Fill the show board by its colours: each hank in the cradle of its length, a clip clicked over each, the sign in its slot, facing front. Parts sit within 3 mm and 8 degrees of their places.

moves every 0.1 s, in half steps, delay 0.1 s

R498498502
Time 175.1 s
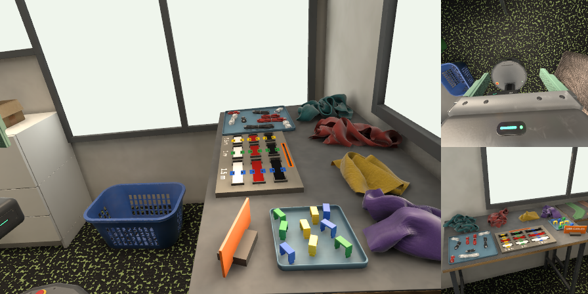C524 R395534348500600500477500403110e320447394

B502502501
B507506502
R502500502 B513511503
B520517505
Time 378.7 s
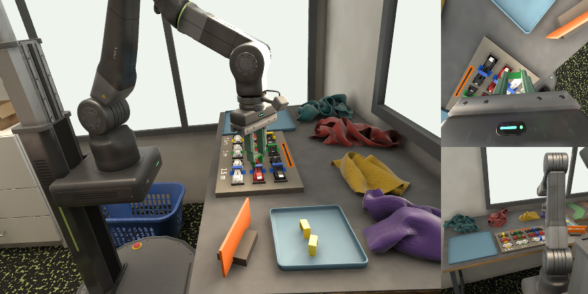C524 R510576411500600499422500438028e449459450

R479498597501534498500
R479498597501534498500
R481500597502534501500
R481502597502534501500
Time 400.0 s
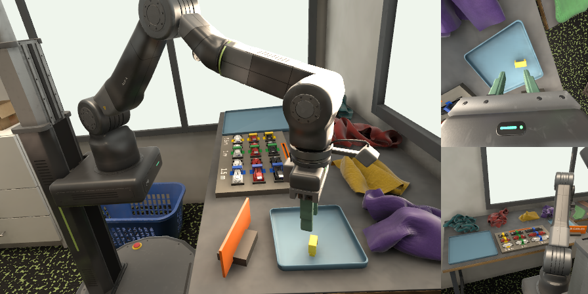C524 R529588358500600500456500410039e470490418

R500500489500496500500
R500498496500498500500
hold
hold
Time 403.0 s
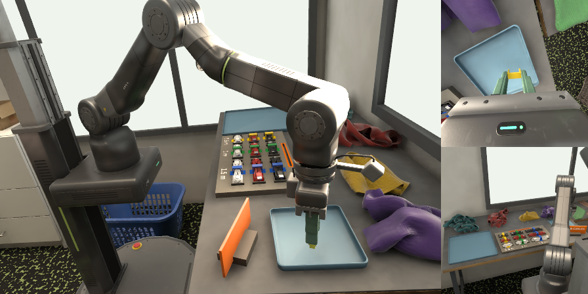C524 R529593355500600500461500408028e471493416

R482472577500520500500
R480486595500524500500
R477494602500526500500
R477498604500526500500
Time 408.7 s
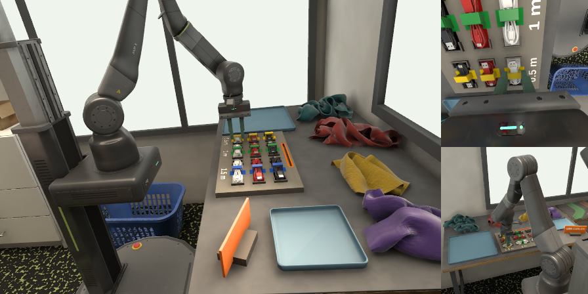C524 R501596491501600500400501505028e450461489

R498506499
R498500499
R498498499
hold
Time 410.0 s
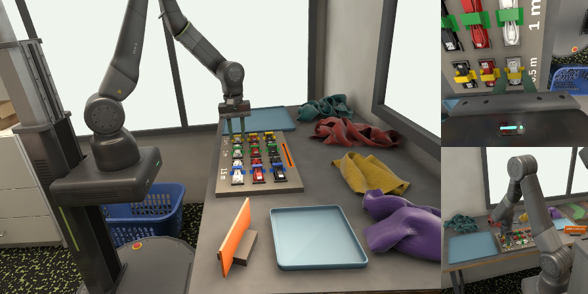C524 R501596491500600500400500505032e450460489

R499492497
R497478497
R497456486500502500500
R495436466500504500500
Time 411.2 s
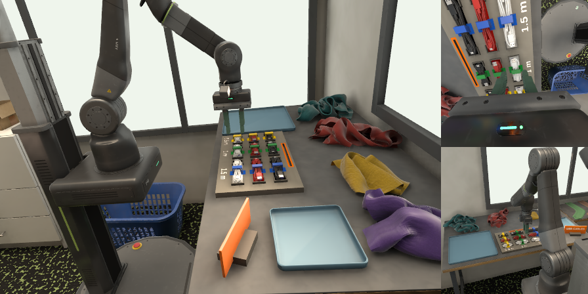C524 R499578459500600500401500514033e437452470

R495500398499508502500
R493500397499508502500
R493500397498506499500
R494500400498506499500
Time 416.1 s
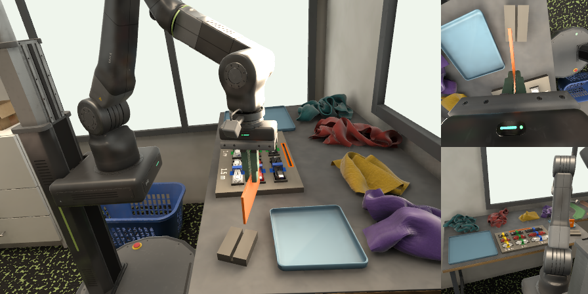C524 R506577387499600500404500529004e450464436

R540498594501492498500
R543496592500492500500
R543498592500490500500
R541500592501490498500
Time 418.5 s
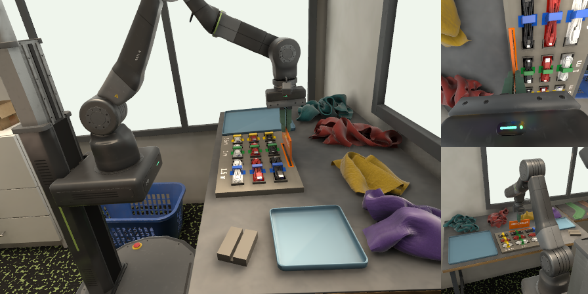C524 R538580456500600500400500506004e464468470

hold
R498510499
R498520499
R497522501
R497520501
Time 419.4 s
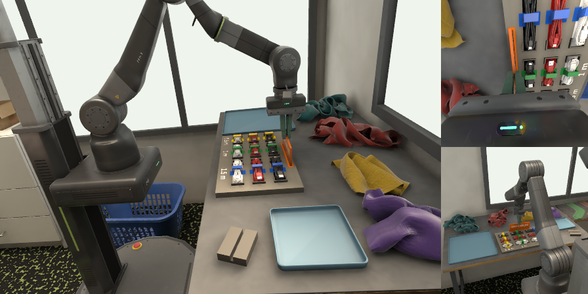C524 R538586456500600501400500506004e467470470

R497516501
R497518501
R497522501
hold
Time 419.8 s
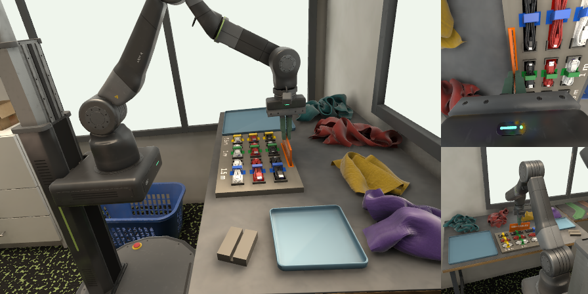C524 R538586455501600501400501506004e467470469

hold
R497510501
R497496501
R497478501
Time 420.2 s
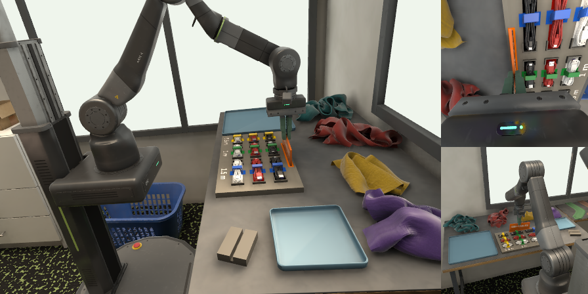C524 R539586455500600501400500506004e467470469

R497462501
R497466501
R497482501
R498492499
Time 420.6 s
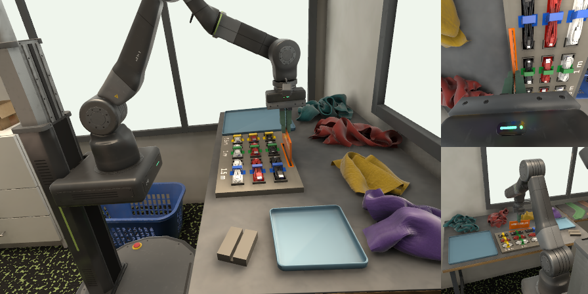C524 R538581456500600500400500506004e464468470

hold
hold
hold
R498510499
R497520501
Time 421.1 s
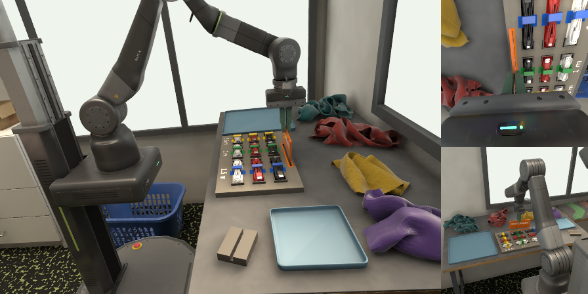C524 R538580456500600500400500506004e464468470

R497522501
R497520501
R498516499
R498512499
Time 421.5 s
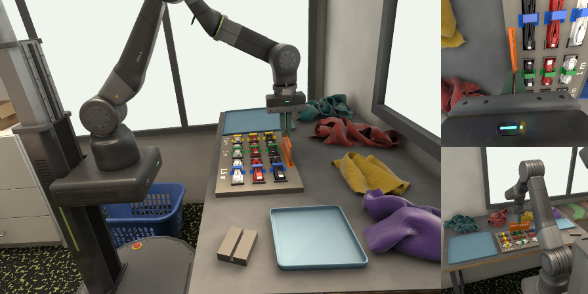C524 R538585456500600500400500506004e466469470

R498510499
R498510499
R497514501
R497518501
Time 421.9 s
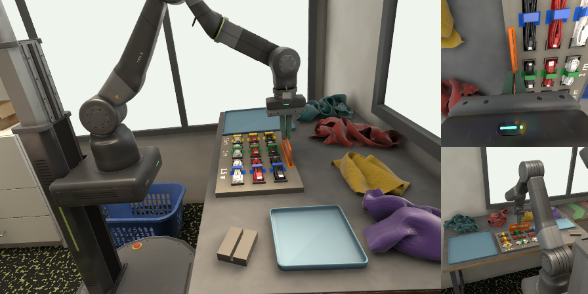C524 R538586456500600501400500506004e467470470

R497520501
R498522499
hold
hold
R497510501
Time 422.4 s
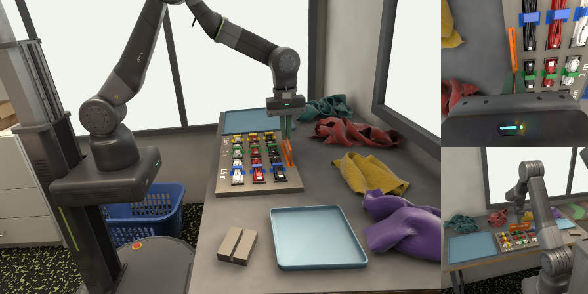C524 R538586456501600501400501506004e467470470

R497496501
R497478501
R498462499
R498466499
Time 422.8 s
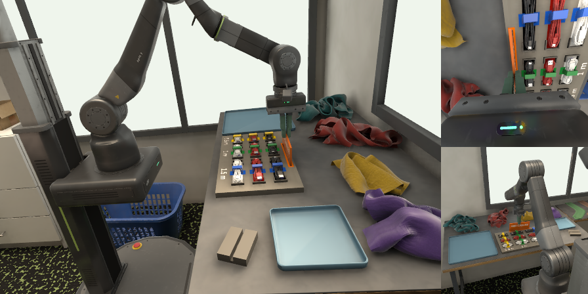C524 R538585456500600500400500506004e466469470

R498482499
hold
hold
hold
R498500499497500501500
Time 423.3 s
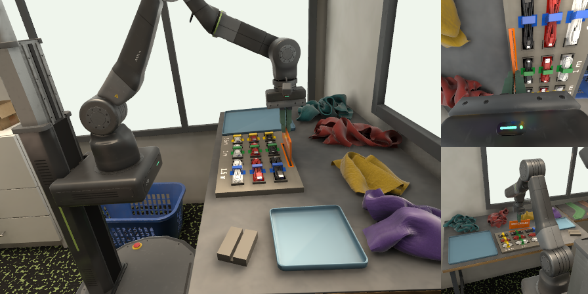C524 R538580456500600500400500506004e464468470

R498504499496500500500
R500508500492498499500
R498508499492498499500
R498506499494500500500
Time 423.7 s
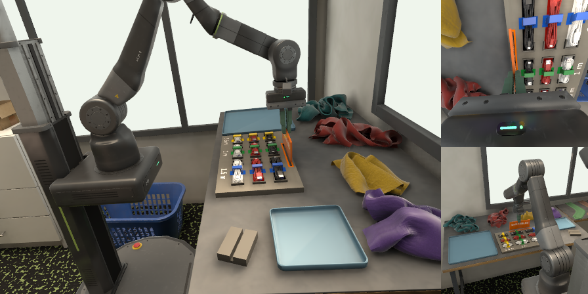C524 R539581456500600496400500505004e465468471

R498504499496500500500
hold
hold
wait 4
R498502499498502499500
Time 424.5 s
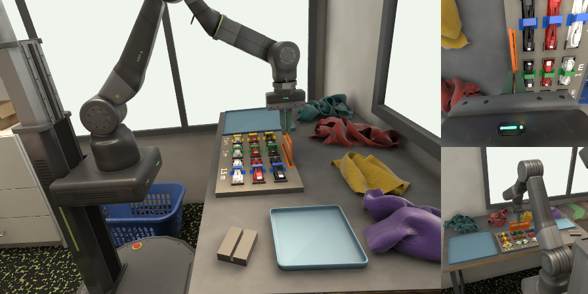C524 R538582455500600493400500505004e465469472

R497504501
R497506501497500501500
R497506501497500501500
R497508501
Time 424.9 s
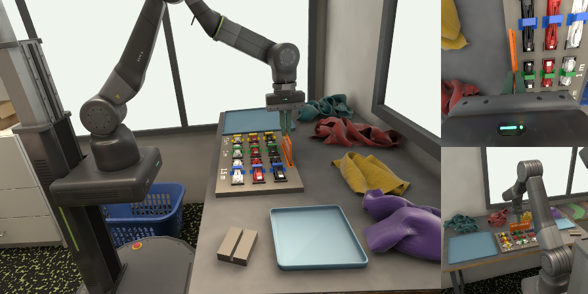C524 R538583456499600492400500505004e466469472

R497508501498500499500
R498508499
R498508499501500498500
R499508497503500499500
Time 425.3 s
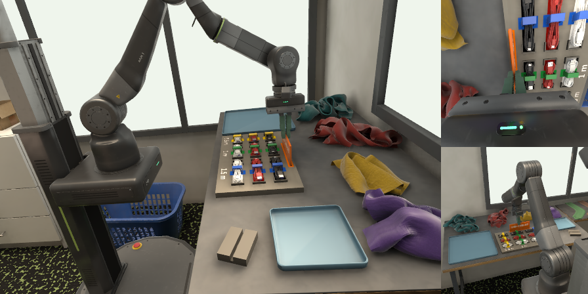C524 R538586456499600490400500506004e467470473

R499506497504500500500
R498506499
R498504499
hold
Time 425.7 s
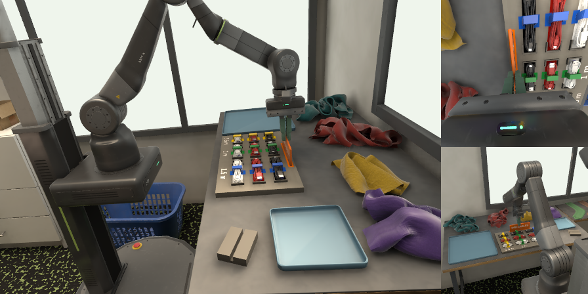C524 R538588455500600493400500506004e468471472

hold
R498498499502500501510
R498498499502500501506
hold
hold
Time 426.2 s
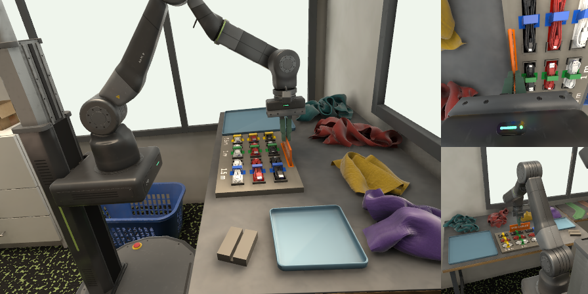C524 R538588455499600494400500506004e468471472

hold
hold
R497496501498500499513
R497484501
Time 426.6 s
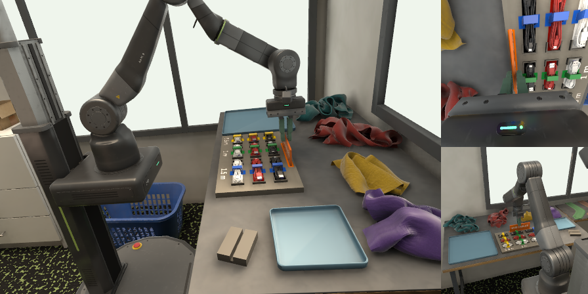C524 R538588455499600494400500506009e468471472

R497468501500500500500
R494440504
R486418510503500499500
R473410520
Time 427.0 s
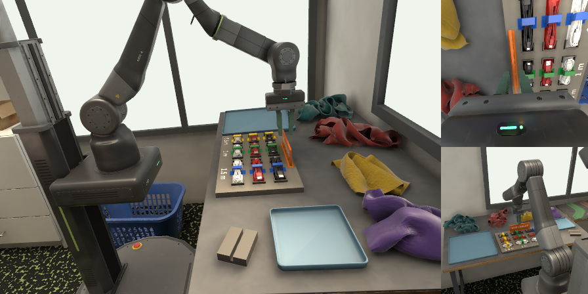C524 R538580456500600493400500506022e464468472

R464410529502500501540
R457408535504500501540
R455408537504500501540
R455412537504500501540
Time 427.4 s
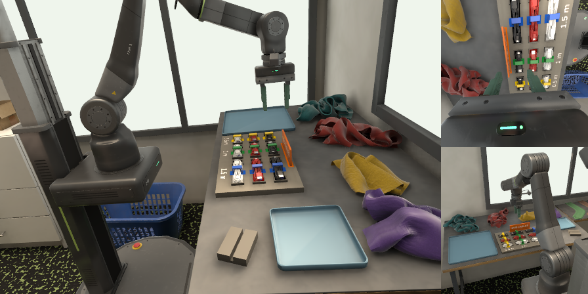C524 R531560462500600495400500506062e450458473

R457418535503500499540
R457430535503500499540
R458446534504500501520
R464466529504500501500
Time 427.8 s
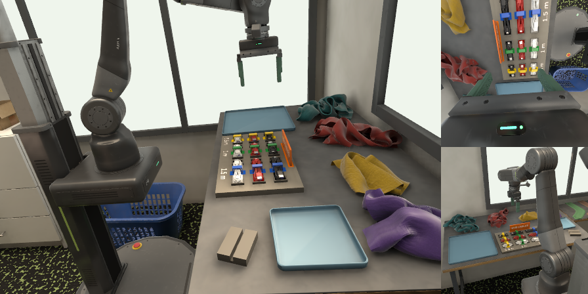C524 R521542470501600497400501506102e434451474

R470482523
R479492518502500501500
R485498512
R492500505502500501500
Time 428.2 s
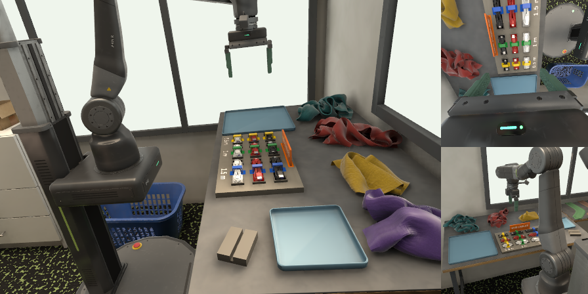C524 R515538475500600499400500506110e427449474

hold
hold
R497498501
hold
hold
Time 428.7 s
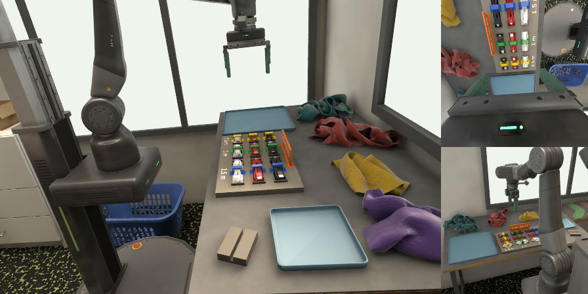C524 R514538476500600500400500506110e427449474

hold
hold
hold
hold
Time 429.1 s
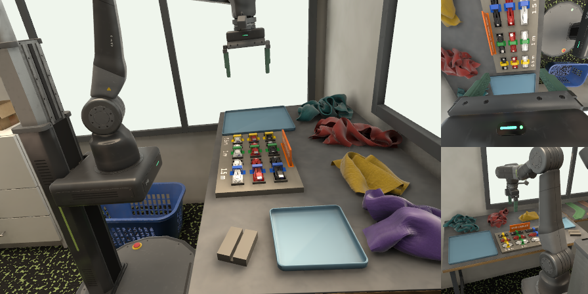C524 R514538476500600500400500506110e427449474

hold
hold
hold
hold
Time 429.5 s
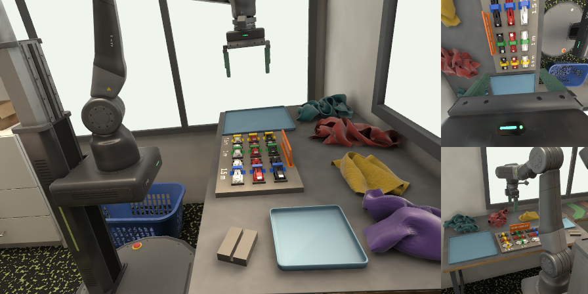C524 R514538476500600500400500506110e427449474

done
